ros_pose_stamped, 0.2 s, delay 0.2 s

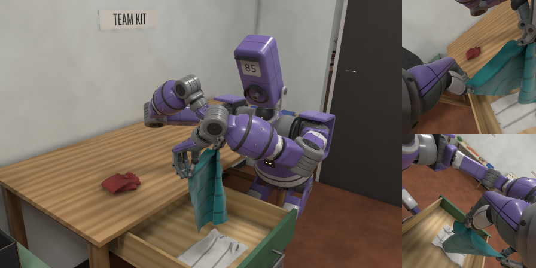R 398 -38 1040, -1 5 -100, -14 99 5, 0, tips 12 42 125, 21 50 125, 3 53 127, -13 47 122. L 566 -36 998, 0 1 -100, 1 100 1, 0, tips 14 -40 125, 22 -52 126, 8 -49 125, -12 -47 121. Base. Camera 1343 557 1491, -77 -54 -35, -58 81 3
right_pose: {position: {x: 0.3982, y: -0.0379, z: 1.0402}, orientation: {x: 0.072, y: -0.997, z: -0.023, w: 0.003}}
right_gripper: {position: 0.0000}
right_thumb: {thumb_x: 0.0116, thumb_y: 0.0417, thumb_z: 0.1245}
right_index: {index_x: 0.0210, index_y: 0.0496, index_z: 0.1254}
right_middle: {middle_x: 0.0032, middle_y: 0.0528, middle_z: 0.1267}
right_ring: {ring_x: -0.0126, ring_y: 0.0472, ring_z: 0.1220}
left_pose: {position: {x: 0.5660, y: -0.0356, z: 0.9976}, orientation: {x: 0.005, y: 1.000, z: 0.004, w: 0.002}}
left_gripper: {position: 0.0000}
left_thumb: {thumb_x: 0.0142, thumb_y: -0.0405, thumb_z: 0.1254}
left_index: {index_x: 0.0216, index_y: -0.0521, index_z: 0.1262}
left_middle: {middle_x: 0.0078, middle_y: -0.0490, middle_z: 0.1253}
left_ring: {ring_x: -0.0123, ring_y: -0.0472, ring_z: 0.1214}
base: {forward: 0.0000, left: 0.0000, turn_left: 0.000}

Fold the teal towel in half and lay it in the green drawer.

right_pose: {position: {x: 0.4051, y: -0.0505, z: 1.0224}, orientation: {x: 0.009, y: -1.000, z: -0.003, w: -0.002}}
right_thumb: {thumb_x: 0.0196, thumb_y: 0.0774, thumb_z: 0.1057}
right_index: {index_x: 0.0187, index_y: 0.0305, index_z: 0.1154}
right_middle: {middle_x: 0.0049, middle_y: 0.0384, middle_z: 0.1193}
right_ring: {ring_x: -0.0126, ring_y: 0.0480, ring_z: 0.1220}
left_pose: {position: {x: 0.5818, y: -0.0508, z: 1.0179}, orientation: {x: 0.005, y: 0.995, z: 0.001, w: 0.103}}
left_thumb: {thumb_x: 0.0198, thumb_y: -0.0781, thumb_z: 0.1059}
left_index: {index_x: 0.0189, index_y: -0.0294, index_z: 0.1153}
left_middle: {middle_x: 0.0047, middle_y: -0.0385, middle_z: 0.1194}
left_ring: {ring_x: -0.0123, ring_y: -0.0470, ring_z: 0.1211}
base: {forward: 0.0000, left: -0.0001, turn_left: 0.000}
